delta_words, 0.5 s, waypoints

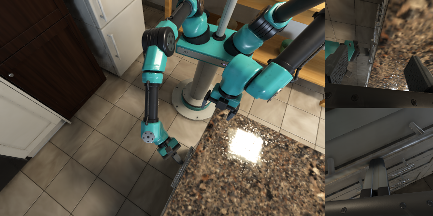R 68 749 90, 61 37 -70, -75 1 -66, 0. L 207 547 257, -11 98 -19, 86 -1 -51, 94. Camera 1549, -1 90 44, 100 1 0

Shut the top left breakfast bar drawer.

R right 4 down 2 tipaway 0 L right 0
